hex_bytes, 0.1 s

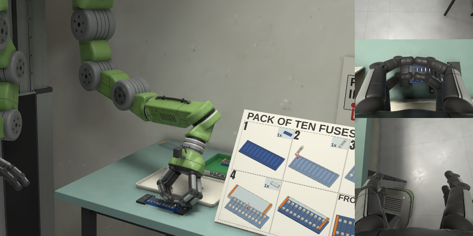R -416 534 1168, 54 82 -19, -51 13 -85, 126, tips 18 -74 147, 18 74 147, -18 74 147, -18 -74 147. L 14 571 1240, -29 83 -48, -86 0 51, 0, tips 18 7 130, 18 -7 130, -18 -9 130, -18 8 130. Base. Camera 590, 1 26 97, 100 -4 0

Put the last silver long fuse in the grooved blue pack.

8008008008008008000008008008008008008008008008008008008007F18047F9800800800FFF800800800800800800800800800800800800800800800
